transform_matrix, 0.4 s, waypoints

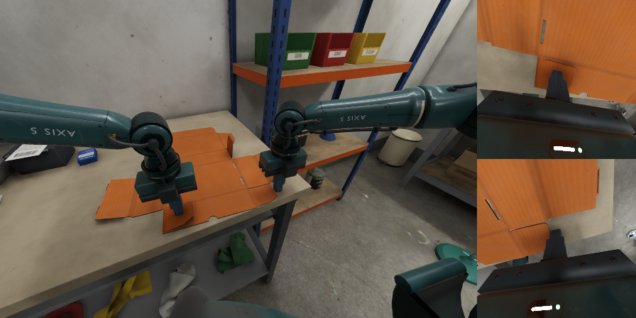R 416 -211 862, 0 -1 -100, 8 -100 1, 0. L 397 62 870, 1 -1 -100, 9 -100 1, 0. Base. Camera 112 -21 1214, 78 -19 -59, -24 -97 0
right matrix: 0.997 0.077 -0.001 0.416 0.077 -0.997 -0.014 -0.211 -0.002 0.014 -1.000 0.862; gripper: 0.000
left matrix: 0.996 0.088 0.009 0.397 0.088 -0.996 -0.008 0.062 0.008 0.008 -1.000 0.870; gripper: 0.000
base: 0.000 0.000 0.000

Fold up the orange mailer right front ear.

right matrix: 0.997 0.080 -0.007 0.416 0.080 -0.997 -0.007 -0.198 -0.007 0.006 -1.000 0.862
left matrix: 0.996 0.087 0.004 0.398 0.087 -0.996 -0.002 0.064 0.003 0.002 -1.000 0.862
